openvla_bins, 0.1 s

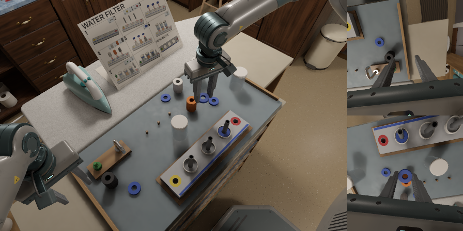R 103 -68 748, 3 54 84, -91 37 -20, 40. L -255 191 557, 3 55 83, -71 60 -37, 58. Base. Camera 738, -3 -55 -83

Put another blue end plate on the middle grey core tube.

129 143 116 128 128 128 68 128 128 128 128 128 128 116 128 128 128
